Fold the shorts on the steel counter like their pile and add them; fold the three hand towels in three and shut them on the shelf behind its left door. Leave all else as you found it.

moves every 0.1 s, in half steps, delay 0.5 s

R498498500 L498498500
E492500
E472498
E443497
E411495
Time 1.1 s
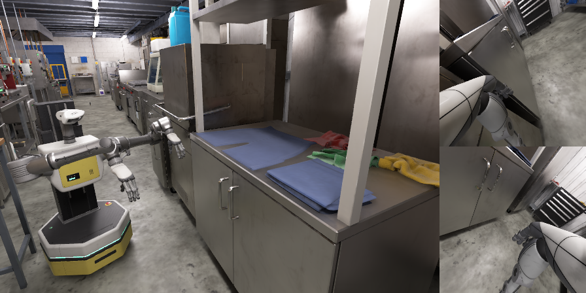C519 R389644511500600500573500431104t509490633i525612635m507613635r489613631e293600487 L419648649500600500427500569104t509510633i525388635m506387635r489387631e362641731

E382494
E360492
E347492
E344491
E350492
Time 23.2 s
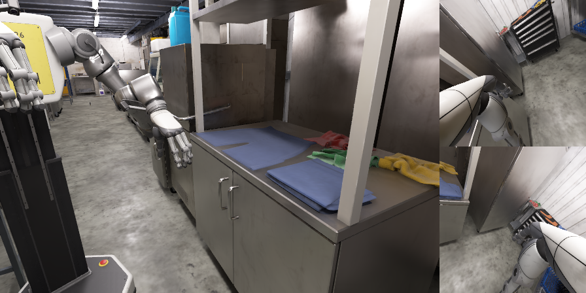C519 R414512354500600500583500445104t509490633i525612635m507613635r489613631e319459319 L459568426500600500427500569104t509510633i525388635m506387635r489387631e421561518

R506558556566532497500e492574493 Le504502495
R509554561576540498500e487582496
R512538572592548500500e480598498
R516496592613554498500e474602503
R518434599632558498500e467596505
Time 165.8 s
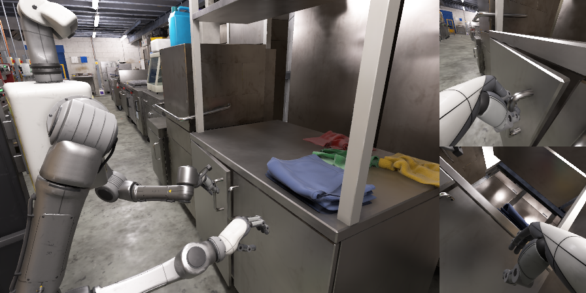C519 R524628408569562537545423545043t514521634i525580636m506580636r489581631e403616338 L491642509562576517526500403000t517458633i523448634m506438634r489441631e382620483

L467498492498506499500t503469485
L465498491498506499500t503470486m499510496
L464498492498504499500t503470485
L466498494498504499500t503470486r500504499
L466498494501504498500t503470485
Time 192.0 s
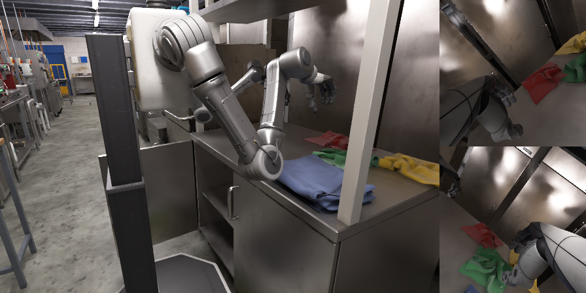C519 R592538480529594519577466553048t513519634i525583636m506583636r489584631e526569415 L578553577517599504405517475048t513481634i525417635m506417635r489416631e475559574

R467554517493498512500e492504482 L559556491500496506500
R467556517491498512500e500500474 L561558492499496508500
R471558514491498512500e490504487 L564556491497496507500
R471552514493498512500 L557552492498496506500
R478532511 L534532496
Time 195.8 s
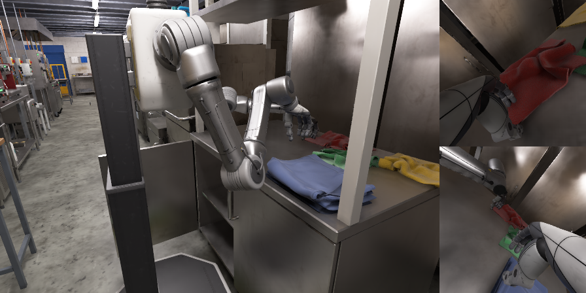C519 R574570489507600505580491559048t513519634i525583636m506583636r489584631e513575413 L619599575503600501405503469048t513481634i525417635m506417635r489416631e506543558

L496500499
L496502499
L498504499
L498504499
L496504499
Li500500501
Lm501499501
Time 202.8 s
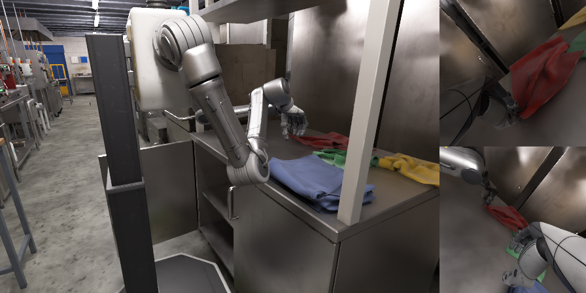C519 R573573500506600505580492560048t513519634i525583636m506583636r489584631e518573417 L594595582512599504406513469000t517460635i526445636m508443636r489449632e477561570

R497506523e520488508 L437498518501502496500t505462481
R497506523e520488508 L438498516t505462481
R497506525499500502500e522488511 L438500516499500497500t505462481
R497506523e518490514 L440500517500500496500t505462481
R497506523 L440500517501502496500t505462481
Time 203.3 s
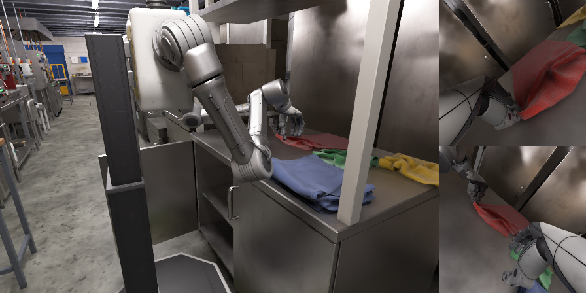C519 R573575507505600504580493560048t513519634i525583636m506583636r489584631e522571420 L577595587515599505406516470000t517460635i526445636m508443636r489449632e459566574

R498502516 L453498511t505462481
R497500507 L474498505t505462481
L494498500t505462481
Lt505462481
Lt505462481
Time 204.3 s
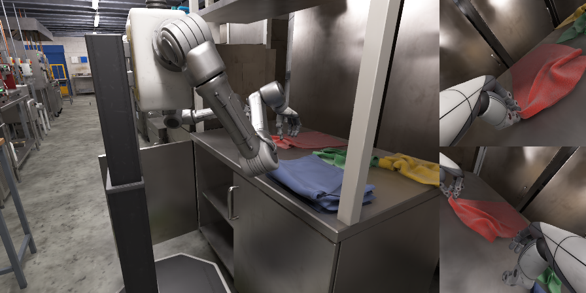C519 R572578516504600503580495560048t513519634i525583636m506583636r489584631e527568424 L555595594520598506406521472000t517460635i525445636m508443636r489449632e435567579

Lt505462481
Lt505462481
R498500499 Lt505462481
R499506508 Lt505462481
R497512518e516488504 Lt505462481
R497514523e527482502 Lt505462481
R500514522e520486508 Lt505462481
R499514523e509492514 Lt505462481
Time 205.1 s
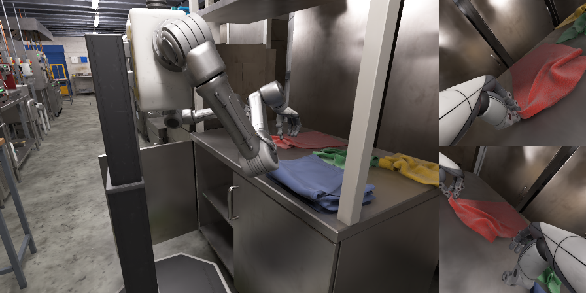C519 R572578516504600503580495560048t513519634i525583636m506583636r489584631e527568424 L555595594520598506406520472000t517460635i525445636m508443636r489449632e435567579

R497514523499500502500e515488512 Lt505462481
R496512522e525484508 Lt505462481
R497514523e518488509 Lt505462481
R499514523e507492516 Lt505462481
R497514523e514488514 Lt505462481
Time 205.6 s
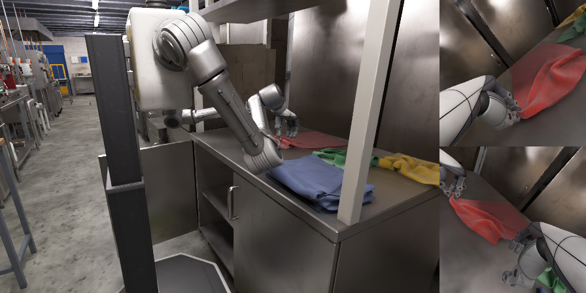C519 R572581521504600503580495560048t513519634i525583636m506583636r489584631e530566425 L555595594520598506406520472000t517460635i525445636m508443636r489449632e435567579

R497514523e522482509 Lt505462481
R497514523e516486513 Lt505462481
R497514523 Lt505462481
R497514523 Lt505462481
R500514522 Lt505462481
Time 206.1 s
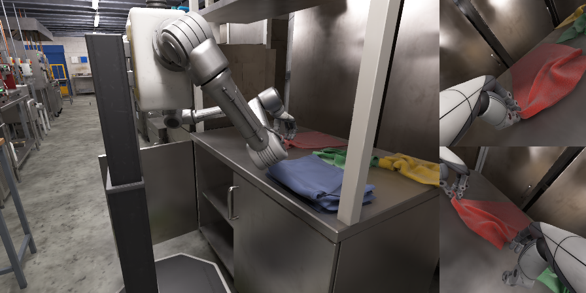C519 R572585528503600502580496560048t513519634i525583636m506583636r489584631e533563429 L555595594520598506406520472000t517460635i525445636m508443636r489449632e435567579

R501516520 Lt505462481
R502520516 Lt505462481
R506522511 Lt505462481
R510522508 Lt505462481
R511518511 Lt505462481
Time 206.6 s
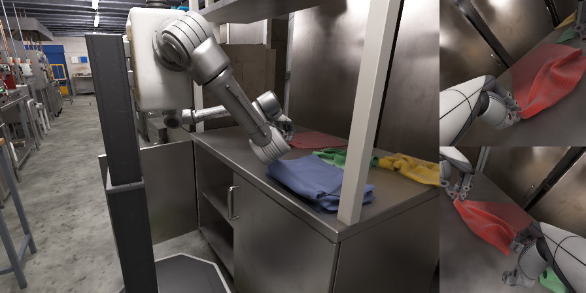C519 R571590535503600502580496560048t513519634i525583636m506583636r489584631e536560433 L555595594520598506406520472000t517460635i525445636m508443636r489449632e435567579

R516512513 Lt505462481
R521504513500500500500 L499498497t505462481
R525500514 Lt505462481
R523500513 Lt505462481
R513500505502500501500 Lt505462481
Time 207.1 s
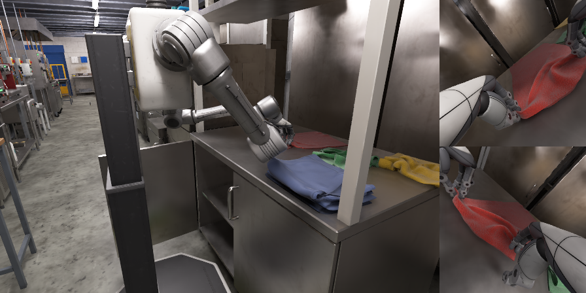C519 R573596540503600502580496560048t513519634i525583636m506583636r489584631e535560437 L555595594520598506406520472000t517460635i525445636m508443636r489449632e435567579

Lt505462481
R499496497 Lt505462481
Lt505462481
Lt505462481
Lt505462481
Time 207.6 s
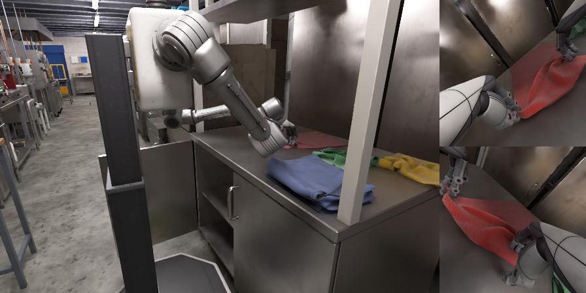C519 R579598544503600501580497560048t513519634i525583636m506583636r489584631e536558442 L555595594520598506406520472000t517460635i525445636m508443636r489449632e435567579

R499500497 Lt505462481
R499502497 Lt505462481
R499504497 Lt505462481
R499504497 Lt505462481
R499504497 Lt505462481
R499506497 Lt505462481
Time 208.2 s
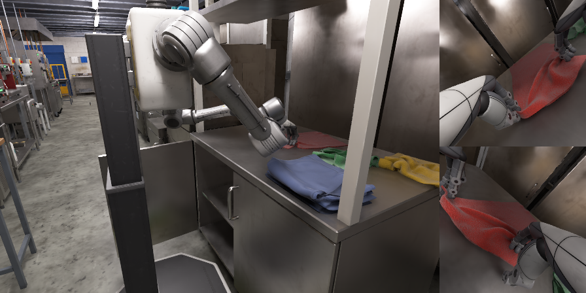C519 R579598544503600502580497560048t513519634i525583636m506583636r489584631e537558442 L555595594520598506406520472000t517460635i525445636m508443636r489449632e435567579

Lt505462481
Lt505462481
R499504497 Lt505462481
Lt505462481
Lt505462481
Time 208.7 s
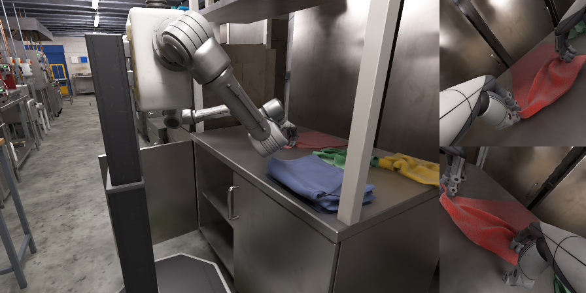C519 R579599544503600502580496560048t513519634i525583636m506583635r489584631e536558442 L555595594520598506406520472000t517460635i525445636m508443636r489449632e435567579

Ri501501500 Lt505462481
Lt505462481
Rt501503500i500496500m500497500r500496500 Lt505462481
Rt501505500i500495500m500495500r500495500 Lt505462481
Ri500495500r500495500 Lt505462481
Rt501504500i500495500m500496500r500495500 Lt505462481
Rt501503500i500495500m500496500r500495500 Lt505462481
Rt500503500i500495500m500496500r500495500 Lt505462481
Rt501503501i500494500m500496501r500495500 Lt505462481
Rt501503501i500494500m500496501r500495500 Lt505462481
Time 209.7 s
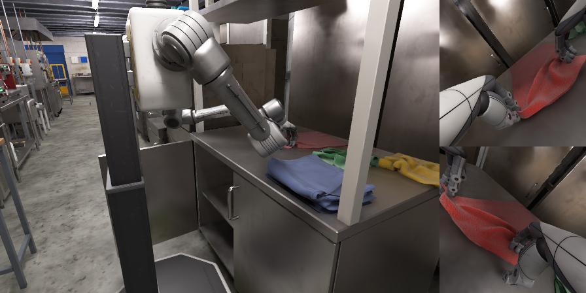C519 R579599544503600503580496560044t514521634i525580636m506581635r489580631e536558442 L555595594520598506406520472000t517460635i525445636m508443636r489449632e435567579

Rt501504500i500494500m500496500r500495500 Lt505462481
Rt501506500i500494500m500495500r500495500 Lt505462481
Rt501506500i500494500m500495501r500495500 Lt505462481
Rt501505500i500494500m500496501r500495500 Lt505462481
Rt501506499i500493499m500495500r500495500 Lt505462481
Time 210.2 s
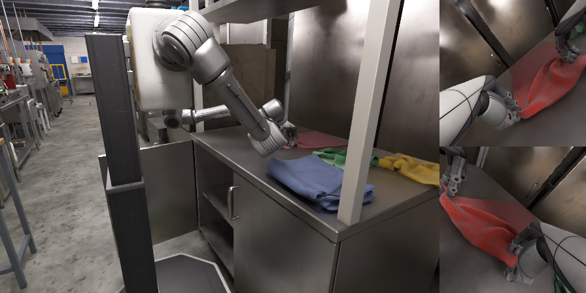C519 R579599545503600503580496560032t515526634i525573636m506574635r489572631e536558442 L555595594520598506406520472000t517460635i525445636m508443636r489449632e435567579

R498504495t501506500i500493500m500495500r500495500 Lt505462481
Ri500494500m500495500r500495500 Lt505462481
Rt501504500i500494499m500496500r500494500 Lt505462481
Rt501506500i500493499m500495501r500494500 Lt505462481
Rt501507499i500494499m500496500r500494500 Lt505462481
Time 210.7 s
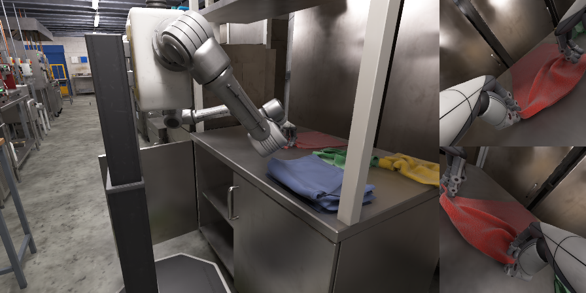C519 R579599545503600503580496560017t516533635i525565636m507567635r489564631e536558442 L555595594520598506406520472000t517460635i525445636m508443636r489449632e435567579

Rt501503499i500499500m500495500 Lt505462481
Rm500494499 Lt505462481
R500504496m500494500 Lt505462481
Rt502512497i499495498m499498499 Lt505462481
Rt503526491i497488495m499495496 Lt505462481
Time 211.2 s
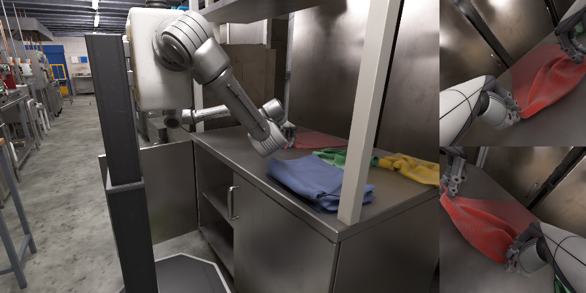C519 R579599544503600503580496560004t516537635i525556636m507559635r489555632e536558442 L555595594520598506406521472000t517460635i525445636m508443636r489449632e435567579

Rt505538484i495482492m499492495 Lt505462481
Rt505541481i494480490m499490494 Lt505462481
Rt505541481 Lt505462481
R499504497t505540481i494480490 Lt505462481
Rt505539481 Lt505462481
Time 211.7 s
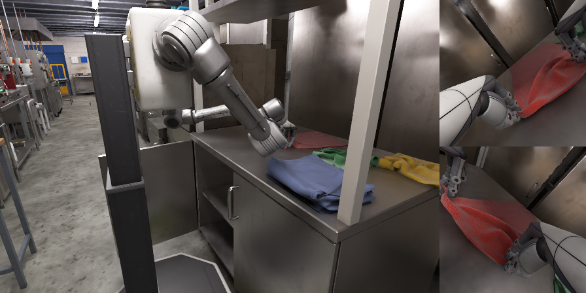C519 R579599544503600503580496560003t516535635i525553635m507555636r489552632e536558442 L555595594520598506406520472000t517460635i525445636m508443636r489449632e435567579

Rt505539482 Lt505462481
Rt505539482 Lt505462481
Rt505539482 Lt505462481
Rt505539481m501491495 Lt505462481
Rt505539481 Lt505462481
Rt505539481 Lt505462481
R499502497t505539481 Lt505462481
Rt505539482 Lt505462481
R500504496t505539482 Lt505462481
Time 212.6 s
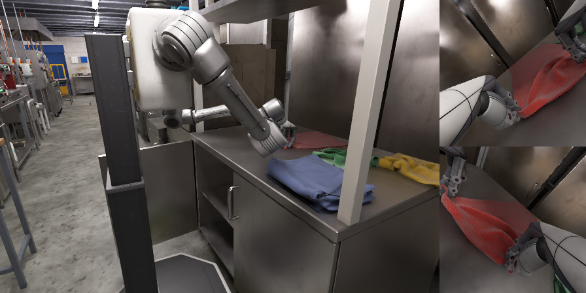C519 R579599544503600502580496560000t516538635i525554636m505555635r489552632e536558442 L555595594520598506406521472000t517460635i525445636m508443636r489449632e435567579

Rt505539481 Lt505462481
Rt505539481 Lt505462481
Rt505539481 Lt505462481
Rt505539481 Lt505462481
Rt505539481 Lt505462481
Rt505539481 Lt505462481
R498494495501500496500t505539481 L499492497t505462481
R495476491507500488500t505539481 L495482496t505462481
R489462489510500485500t505539481 L490474494501500498500t505462481
R480460486509502488500t505539481 L478472489t505462481
R473464481506502491500t505539481 L471472486501498498500t505462481
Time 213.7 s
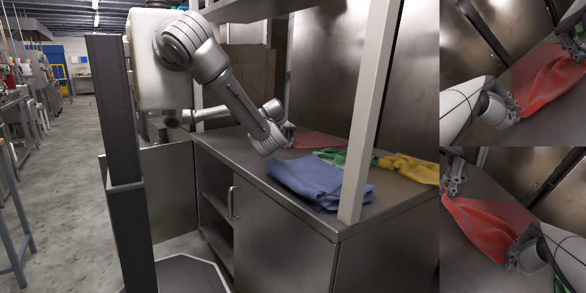C519 R579599544503600502580496560000t516538635i525554636m507555635r489552632e536558442 L555595594520598506406520472000t517460635i525445636m508443636r489449632e435567579

R469468479505502493500t505539481 L465472484501498498500t505462481
R468470479505502493500t505539481 L466472482501498496500t505462481
R469470481505502493500t505539481 L466472482t505462481
R469472479502502494500t505539481e495506485 L466472482501498498500t505462481
R469470479502502494500t505539481 L466474482501498498500t505462481
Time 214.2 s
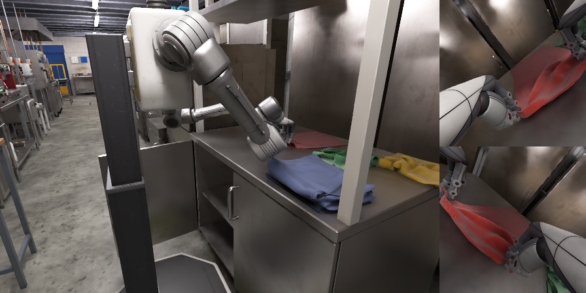C519 R577593543511599508580486559000t516539635i525554636m507555635r489552632e535561438 L553590593521598506406521472000t517460635i525445636m508443636r489449632e433566579

R468470479504502495500t505539481 L466472482501498498500t505462481
R467472480504502495500t505538481 L466472482501498498500t505462481
R474476485t505538481 L474478485501498498500t505462481
Rt505538481 L486490492t505462481
R497498497500500500500t505538481 Lt505462481
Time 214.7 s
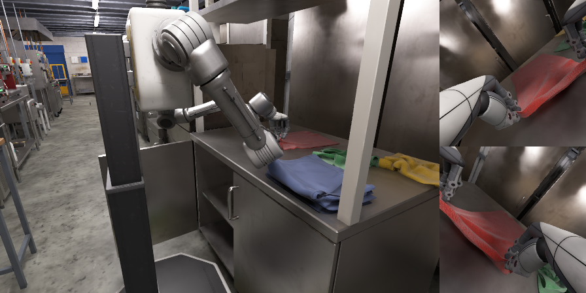C519 R569584538518598512580479556000t517539635i525554636m507555635r489551632e531564433 L544583589523597507408524470000t517460635i525445636m508443636r489449632e425567578

Rt505538481 Lt505462481
Rt505538481 Lt505462481
Rt505538481 Lt505462481
Rt505538481 Lt505462481
Rt505538481 L500496496t505462481
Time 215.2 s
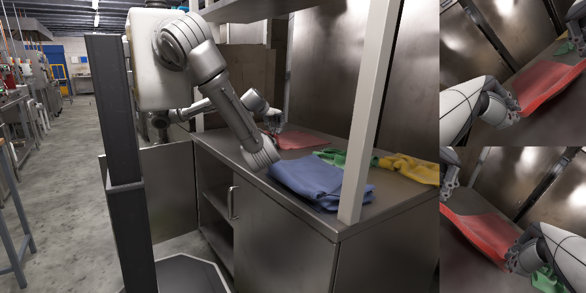C519 R563578534521597514580474555000t517539635i525554636m507555635r489551632e529566430 L537578586525596508409526469000t517460635i525445636m508443636r489449632e419567576

Rt505538481 Lt505462481
Rt505538481 Lt505462481
Rt505538481 Lt505462481
Rt505538481 Lt505462481
Rt505538481 Lt505462481
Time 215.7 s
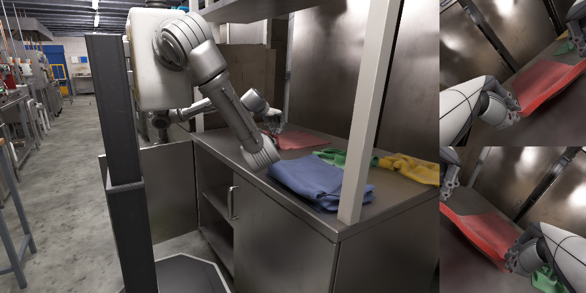C519 R563578534521597514580474555000t517539635i525554636m507555635r489551632e529566430 L537578586525597508409526469000t517460635i525445636m508443636r489449632e419567576

Rt505538481 Lt505462481
R501498496t505538481 L501498496t505462481
R503498497t505538481 Lt505462481 B499501500
R506498496t505538481 L506498496t505462481 B497502501
R509498495t505538481 L509498495t505462481 B496502501
R509496493t505538481 L509498495t505462481 B495502501
R512498492t505538481 L514498493t505462481 B494503502
R516498493t505538481 L518498492500502500500t505462481 B494503502
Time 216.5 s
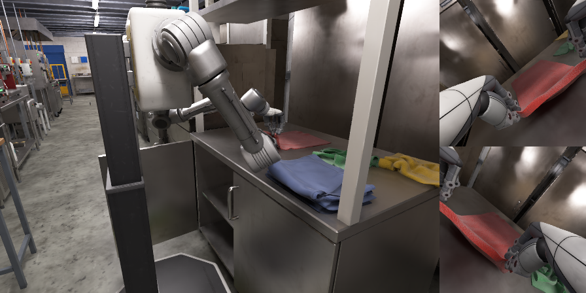C519 R563578534521597514580474555000t517539635i525554636m507555635r489551632e529566430 L537578586525597508409526469000t517460635i525445636m508443636r489449632e420567576

R518498492t505538481 L520498493t505462481 B493504502
R521498491500502500500t505538481 L522498494t505462481 B492505502
R521498491t505538481 L523496492t505462481 B491505502
R523498490t505538481e516490493 L525496493501502498500t505462481e527498507 B490505503
R526498489t505538481e519490490 L528498490t505462481 B489506503
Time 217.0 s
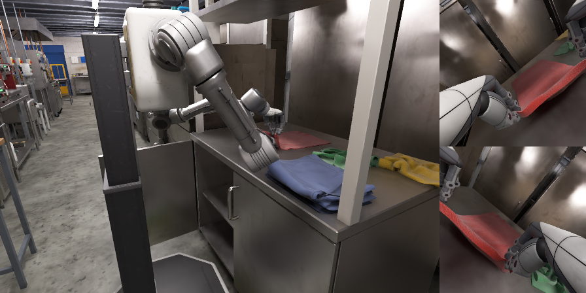C519 R563578534521597514579474555000t517539635i525554636m507555635r489551632e527565430 L537578586524597508409526468000t517460635i525445636m508443636r489449632e420568576

R528496490501502498500t505538481e516490493 L530498491t505462481 B488506503
R529498488t505538481 L530496491t505462481 B487506503
R530498486500502500500t505538481 L532496490500502500500t505462481 B487507504
R531498487t505538481 L534498486t505462481 B487507504
R535498489t505538481 L537498490t505462481 B486507504
